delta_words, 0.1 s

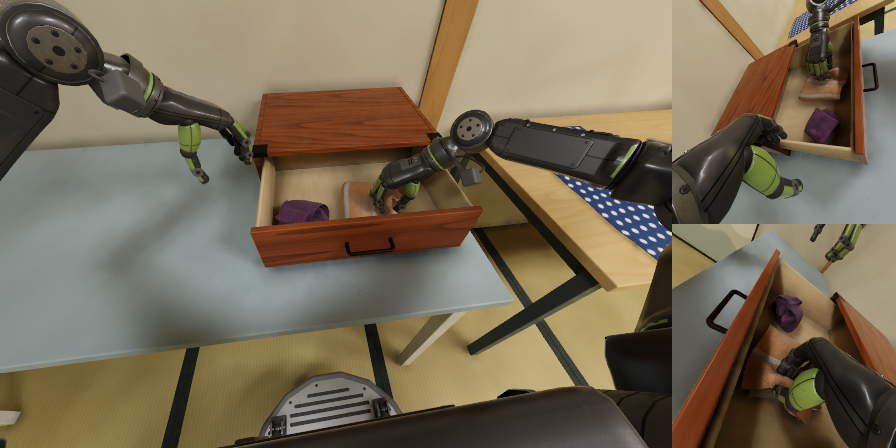R 129 406 402, -7 100 0, -99 -7 10, 18, tips 15 32 124, 21 65 126, 4 67 125, -14 66 123, -31 70 112. L -198 256 359, 0 100 0, -70 0 -71, 66, tips 15 -6 125, 21 -87 126, 4 -87 125, -13 -87 122, -28 -90 109. Base. Head -8 49. Camera 464, 0 76 65, 100 0 0

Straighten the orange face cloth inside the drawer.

R right 4 up 1 tipaway 0 open 48t500472500i499524498m500521499r502521497l503517497 L right 0 open 1t500500500i500500500m500500500r500500500l500500500 B500500500
